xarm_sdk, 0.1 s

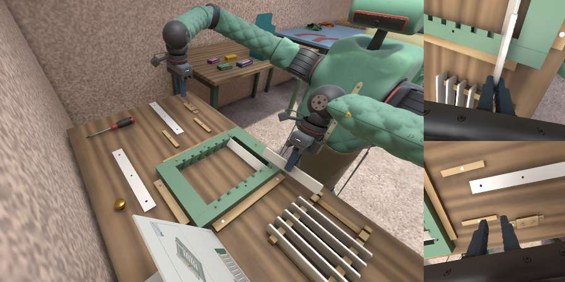R 703 -342 158, 0 1 -100, 10 -99 -1, 22. L 571 131 91, 29 5 -95, -95 -10 -30, 6. Camera 990 320 532, -42 -62 -67, -84 54 3
right.set_servo_cartesian([702.9, -341.8, 157.7, -179.5, 0.1, 5.8])
right.set_gripper_position(168)
left.set_servo_cartesian([571.1, 130.5, 90.6, -162.6, 1.3, -83.8])
left.set_gripper_position(45)

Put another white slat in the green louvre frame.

right.set_servo_cartesian([703.0, -341.8, 157.6, -179.5, 0.1, 5.8])
left.set_servo_cartesian([578.5, 75.5, 89.8, -156.6, 1.3, -83.7])
left.set_gripper_position(0)
